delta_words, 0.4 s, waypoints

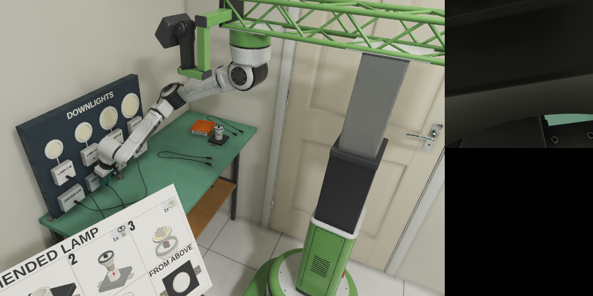R -500 906 1077, -32 93 16, 46 0 89, 11. Base. Camera 961, 1 55 83, 100 -2 0

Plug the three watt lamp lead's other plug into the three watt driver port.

R left 11 up 1 away 6 tipleft 1 close 11 B500500500
